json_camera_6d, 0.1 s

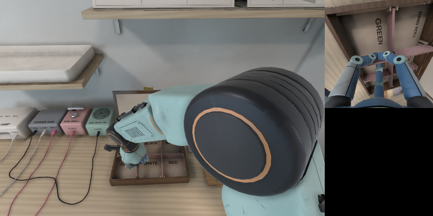R -103 220 636, 3 63 77, 57 -65 51, 0, tips 0 -7 146, 6 0 144, -8 6 146. Base. Head -8 39. Camera 1407, 0 -77 -64
{"arm": {"position": [-0.103, 0.220, 0.636], "rotation": [-0.821, -0.428, 0.378, 0.571, -0.646, 0.508], "gripper": 0.000, "thumb": [0.000, -0.007, 0.146], "index": [0.006, 0.000, 0.144], "middle": [-0.008, 0.006, 0.146]}, "base": [0.000, 0.000, 0.000], "head": [-0.138, 0.689]}

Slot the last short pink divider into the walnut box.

{"arm": {"position": [-0.103, 0.225, 0.638], "rotation": [-0.821, -0.421, 0.386, 0.571, -0.637, 0.519], "gripper": 0.025, "thumb": [0.000, 0.015, 0.131], "index": [-0.019, -0.011, 0.124], "middle": [0.020, -0.011, 0.123]}, "base": [0.000, 0.000, 0.000], "head": [-0.138, 0.687]}
